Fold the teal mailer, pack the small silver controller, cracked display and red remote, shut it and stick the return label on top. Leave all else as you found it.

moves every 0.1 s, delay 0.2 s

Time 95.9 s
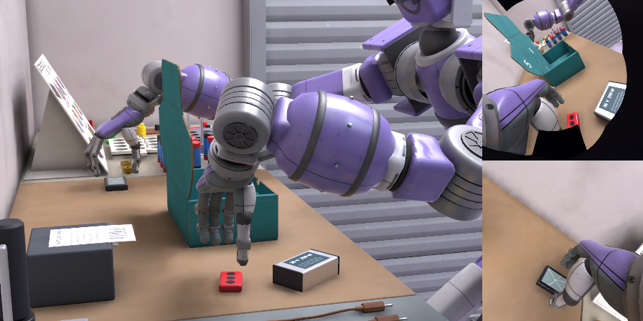C511 R430583626500600500403500477066t515506624i521587626m504587625r487588622e521554658 L496577482500600500516500401073t515497625i521410625m504410625r487409621e564546468

L500521499499503500500
R500500500 L500516499
L500509500
hold
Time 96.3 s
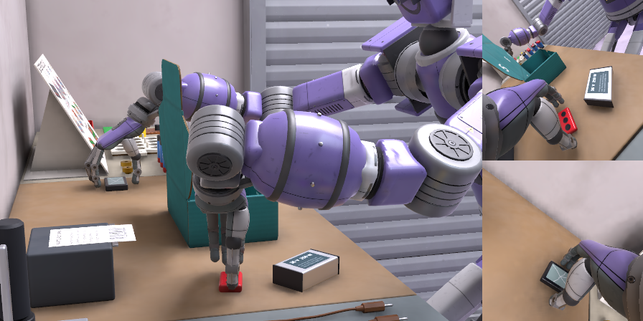C511 R430587626500600500403500477066t515506624i521587626m504587625r487588622e522554659 L496585481500600500499500400073t515497625i521410625m504410625r487409621e562549471

hold
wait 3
L500499500
hold
hold
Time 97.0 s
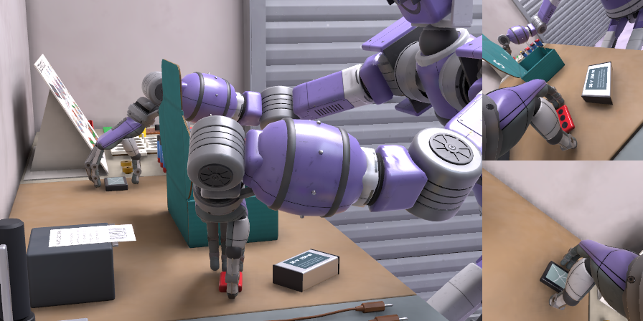C511 R430587626500600500403500477066t515506624i521587626m504587625r487588622e522554658 L496587482500600500499500400073t515497625i521410625m504410625r487409621e562549471

hold
Rt500507500i500495500m500494500r500494500 Lt500496500i500507500m500506500r500506500
Rt500513500i500489500m500489500r500489500 Lt500490500i500512500m500511500r500511500
Rt500513500i500488500m500488500r500488500 Lt500489500i500513500m500512500r500512500
Rt500511500i500488500m500488500r500488500 Lt500490500i500511500m500512500r500512500
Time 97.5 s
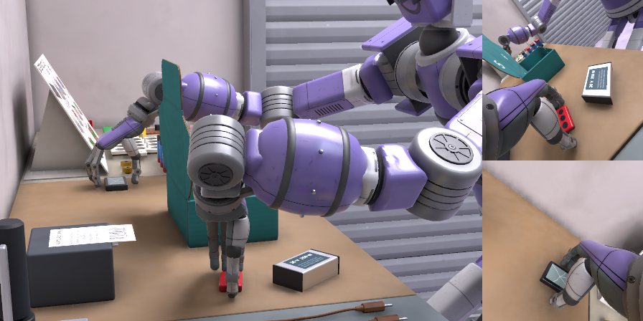C511 R430587626500600500403500477060t515509624i521585626m504584625r488585622e522554658 L496587481500600500499500400068t515495625i521413625m504413625r487412621e562549470

Rt501500500i500499500m500501500r500495500 Lt500490500i500505500m500505500r500505500
Rt500506499i500499499m500501499r500499500 Lt501499500i500501500m500499500r500504500
Rt500513498i499497499m500501499r500499500 Lt501492499i499503499m500500499
Rt500515498i499494499m500498499 Lt501487498i499506499m500503499
